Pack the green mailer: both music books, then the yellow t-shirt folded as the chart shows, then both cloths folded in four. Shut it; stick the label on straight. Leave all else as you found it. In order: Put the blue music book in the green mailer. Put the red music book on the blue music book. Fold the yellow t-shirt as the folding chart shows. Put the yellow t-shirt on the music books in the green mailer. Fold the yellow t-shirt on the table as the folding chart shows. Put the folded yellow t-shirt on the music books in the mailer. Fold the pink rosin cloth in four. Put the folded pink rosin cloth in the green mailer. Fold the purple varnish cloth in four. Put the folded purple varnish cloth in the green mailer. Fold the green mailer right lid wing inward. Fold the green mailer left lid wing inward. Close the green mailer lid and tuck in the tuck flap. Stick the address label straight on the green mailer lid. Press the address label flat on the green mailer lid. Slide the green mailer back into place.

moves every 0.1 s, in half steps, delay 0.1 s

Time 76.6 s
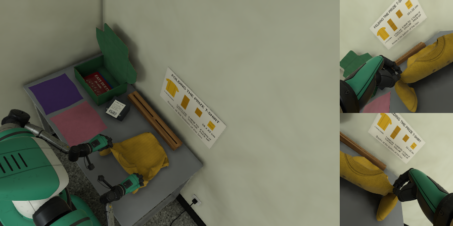C556 R523857369537587533566451557000t515546621i519559625m505557625r488553622l473554609e505830254 L483855414538586533435550444000t518453622i527444625m504446625r488450622l473448609e370823422

hold
L500500500
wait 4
R505490504498498499500 L505490504
R511480509498496499500 L511480509502504501500
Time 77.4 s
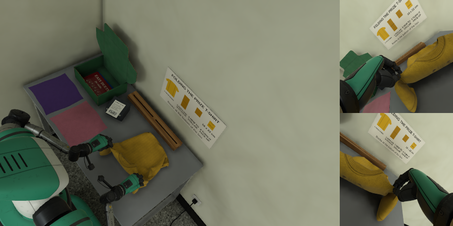C556 R523856369537587533565450557000t515546621i519559625m505557625r488553622l473554609e505830254 L483855415538586533435550444000t518453622i527444625m504446625r488450622l473448609e371823422

R517470514498494499500 L517470514503506503500
R520464517497494497500e525484511 L520464517503506503500
R523456519497492497500e530482514 L523456519503508503500
R527452520497490497500 L526452522505510504500
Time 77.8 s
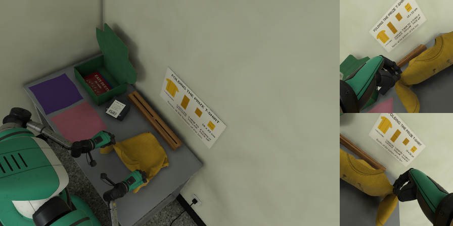C556 R527849372537587533562450561000t515546621i519559625m505557625r488553622l473554609e509827257 L487848418538586533431550448000t518453622i527444625m504446625r488450622l473448609e373820425

R529448522495490496500 L528450523505510504500
R529444524495490496500 L529446524505510504500e520472522
R531442526495490496500 L529442527505510504500
R532442527495488496500 L531442529505512504500
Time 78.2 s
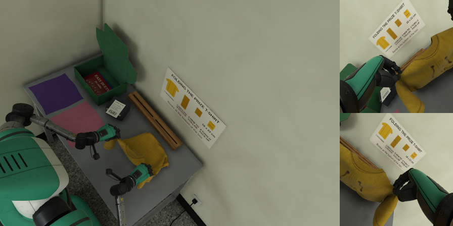C556 R533838377537587533556451567000t515546621i519559625m505557625r488553622l473554609e515823261 L493837423538586533426550455000t518453622i527444625m504446625r488450622l473448609e377815429

R532442527494486495500 L532442527505514504500
R531442526494486495500 L531442526506514505500
R529444524495486496500 L529444524506514505500
R530446523495486496500 L529444524506514505500
